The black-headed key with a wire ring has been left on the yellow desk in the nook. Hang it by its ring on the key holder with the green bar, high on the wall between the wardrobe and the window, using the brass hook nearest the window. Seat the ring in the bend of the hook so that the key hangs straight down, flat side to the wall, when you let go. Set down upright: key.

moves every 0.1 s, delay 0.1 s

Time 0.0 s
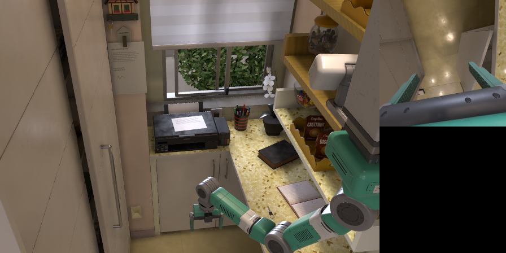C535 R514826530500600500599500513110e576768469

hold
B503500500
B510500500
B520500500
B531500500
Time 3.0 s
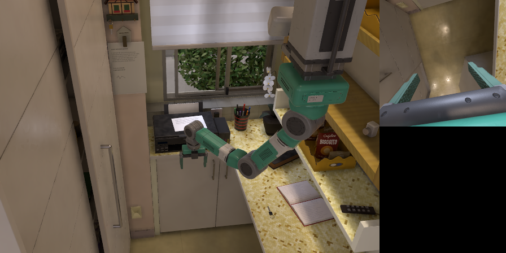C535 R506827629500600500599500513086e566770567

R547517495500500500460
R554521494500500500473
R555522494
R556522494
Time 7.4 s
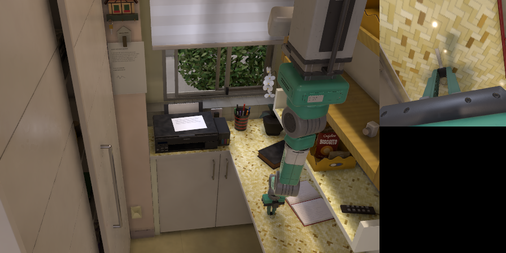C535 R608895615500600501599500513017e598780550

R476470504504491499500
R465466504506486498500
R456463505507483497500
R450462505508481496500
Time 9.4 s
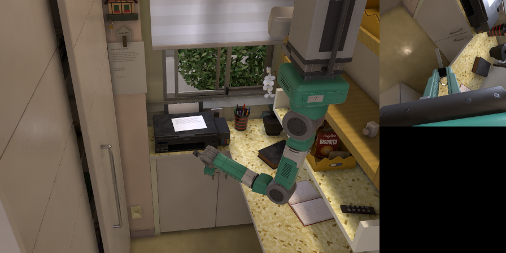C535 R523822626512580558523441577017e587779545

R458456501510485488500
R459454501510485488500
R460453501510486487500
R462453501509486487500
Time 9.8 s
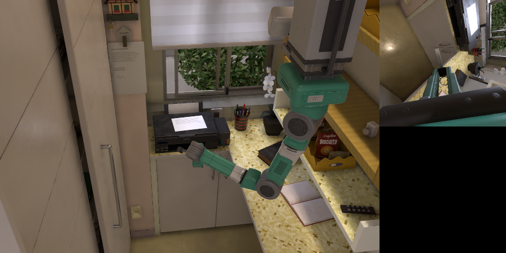C535 R507805627511570570497429571017e576777551

R461451500510486486500
R463451499510486486500
R464450499510487486500e469487507
R465450500510488486500
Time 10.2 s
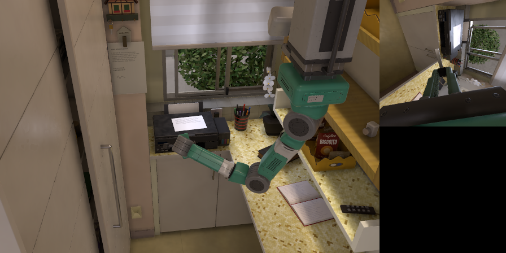C535 R492786627510559580471425559017e565773555

R465448498510488486500
R467447499511489485500
R468446498511488485500
R469445497511489484500
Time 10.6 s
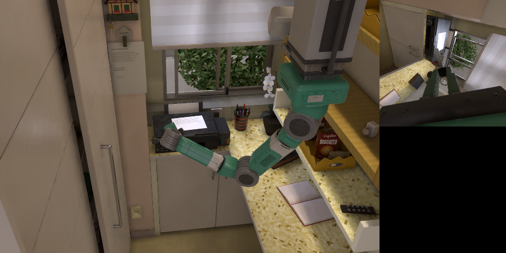C535 R479765627507546588447427543017e553766559

R470444496510489484500
R471444496510490484500
R473443496510490484500
R473441496511491484500
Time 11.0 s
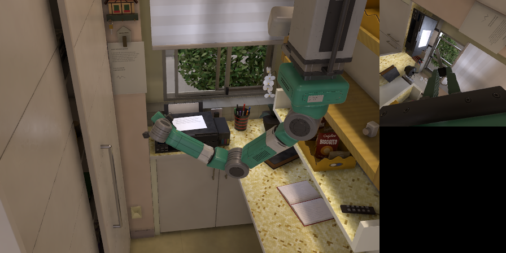C535 R467744626503533594427437525017e543758563

R475441495511491484500
R476440495511492483500
R478441494511492483500
R478438494511493483500e478473505
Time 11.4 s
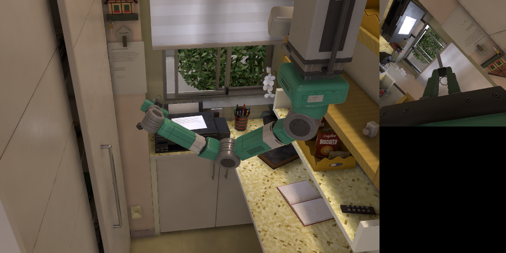C535 R457721625498520598412453508017e534748567

R480439493511493483500
R481438493511494483500
R483438493511495482500
R484438492511495483500
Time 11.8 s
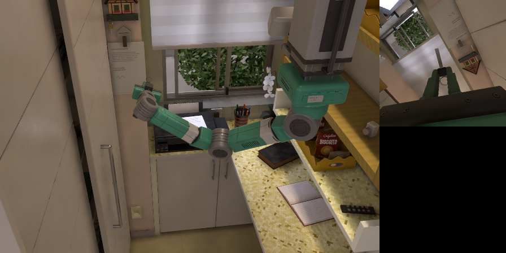C535 R449696622493508599403476495017e526736569

R486439492511495483500
R489447493509496486500
R493460495506498491500
R496476497
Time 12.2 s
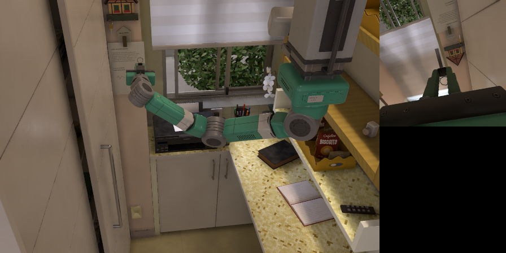C535 R444674620488498599401498488017e521725572

R498489499
hold
hold
hold
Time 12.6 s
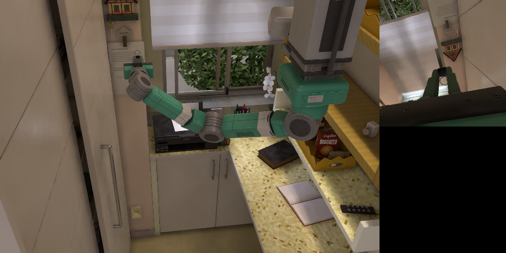C535 R443670619488496599401500488017e520723572

B502500500
B510500500
B523500500
B536500500
B546500500
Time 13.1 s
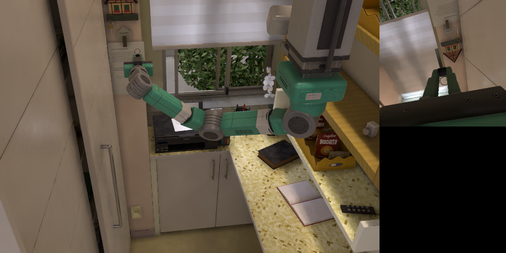C535 R442670627488496599401500488017e519723580

R500500500 B555500500
B562500500
B567500500
B569500500
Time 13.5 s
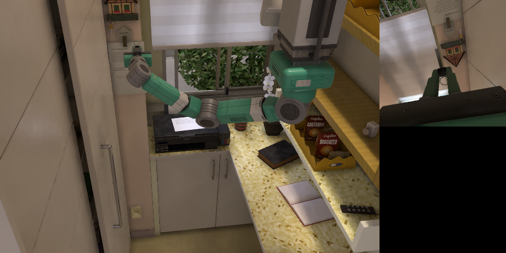C535 R439670651488496599401500488017e516723604

B570499500
B568499500
B562500500
B554501500
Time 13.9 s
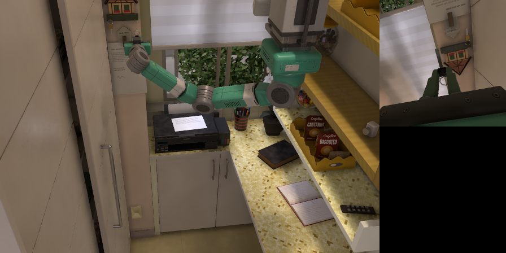C535 R436670679488496599401499488017e513723631

B545500500
B535500500
B524500500
B512500500
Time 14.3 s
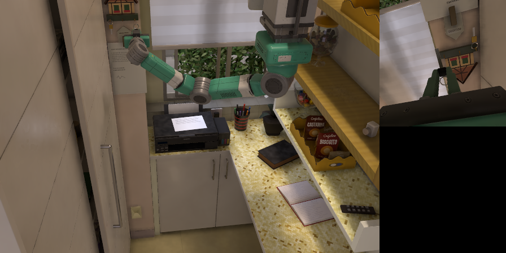C535 R434670694488496599401499488017e510723647

hold
hold
hold
hold
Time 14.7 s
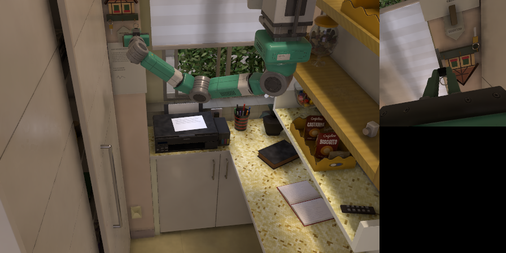C535 R434670695488496599401500488017e510723647

hold
R498499509498500500500
R496499519494500499500
R494498529489500498500
R493499533486499497500
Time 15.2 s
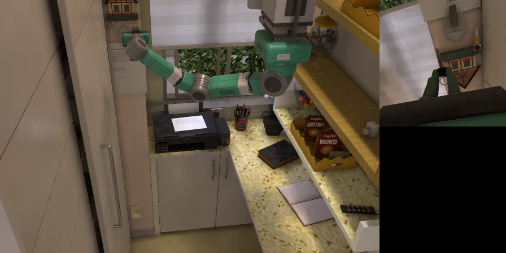C535 R433670701488504599401500488017e509719648

R493499533486499497500
R494500531487499498500
R494501526489500498500
R495503523491500499500
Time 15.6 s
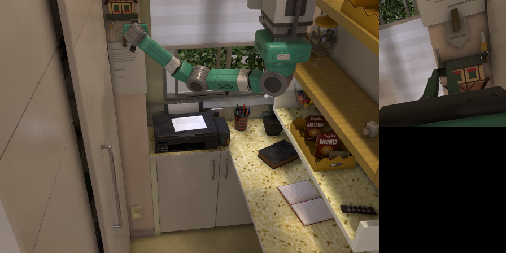C535 R431670713488521597401500488017e507709651

R496504518
R498505515498499500500
R498505510
R499506508
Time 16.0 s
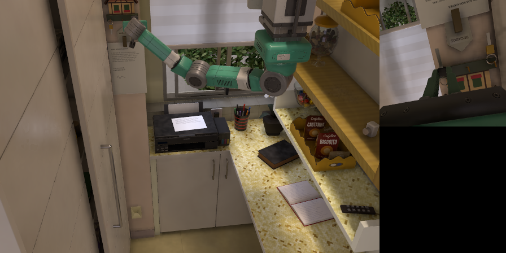C535 R430672720488526596401500487017e507706652

R498506506
R499506506
R499505506
R499505506501500500500
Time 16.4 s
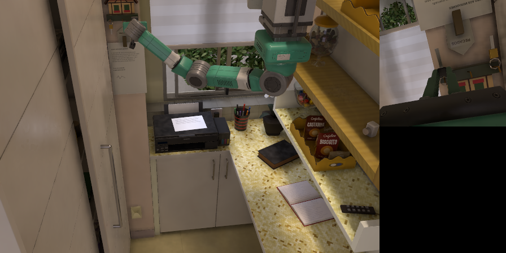C535 R429674722488526596401500487017e508706653

R499504505504500500500
R499503503508500501500
R500503503510500502500
R500502503510500502500
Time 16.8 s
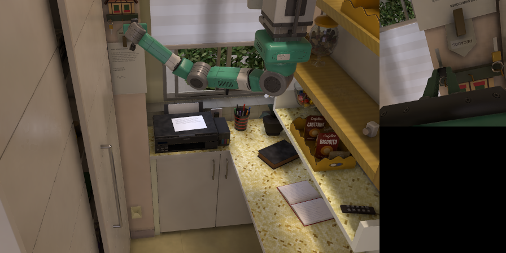C535 R429675724487517598401500487017e509710654

R500502502510500502500
R500501501510500502500
R500503502508500501500
R499502501507500501500
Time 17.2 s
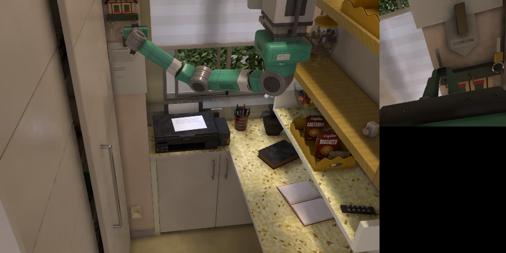C535 R429676724487505599401500487017e512715656

R499502500505500501500
R500503500
R501502500501500500500
hold
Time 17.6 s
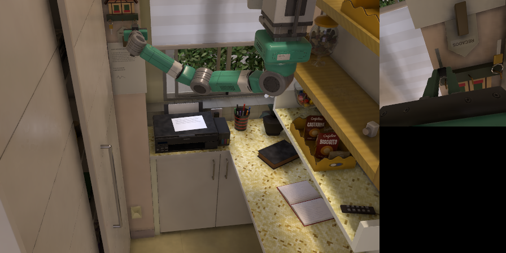C535 R429677724487500599401500487017e513717656

R500500500
hold
hold
R500500500500500500533
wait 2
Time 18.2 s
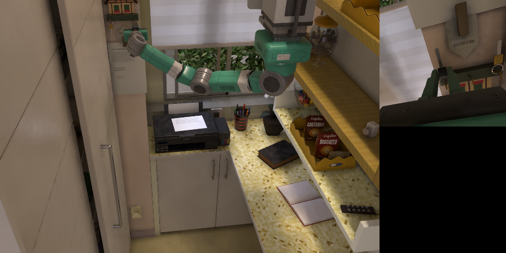C535 R429677724487500599401500487042e513717656

hold
R501500496
R502500488
R503500477
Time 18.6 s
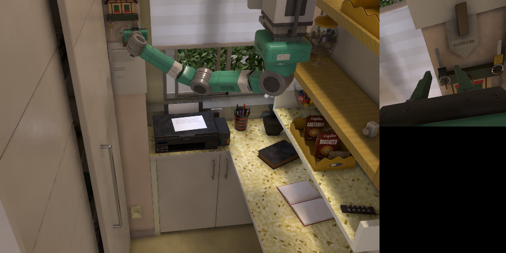C535 R429677723487500599401500487050e513718656

R505500467
R507501460
R507500456e498514482
R506500460
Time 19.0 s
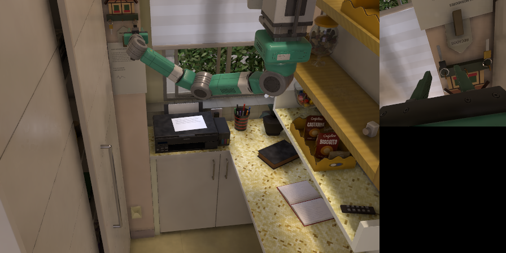C535 R431677710487500599401500487050e512723651

R505500469
R503500483
R501500492
hold
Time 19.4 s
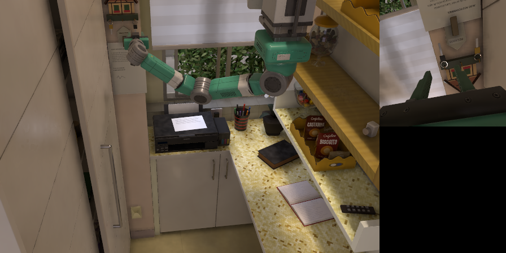C535 R432677700487500599401500487050e512725648

hold
hold
hold
hold
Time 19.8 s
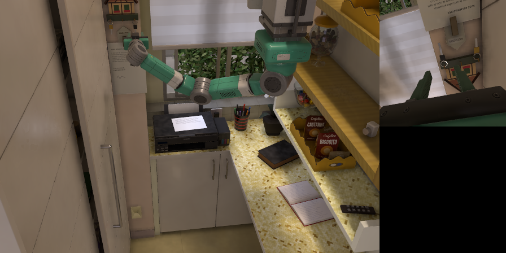C535 R432677699487500599401500487050e511725648

hold
hold
hold
hold
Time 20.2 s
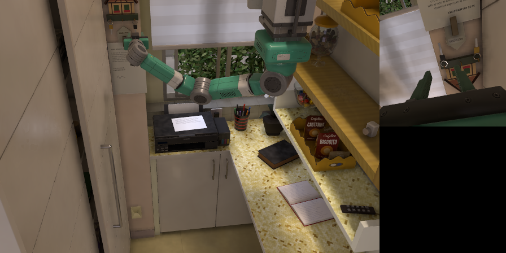C535 R432677699487500599401500487050e511725648

done
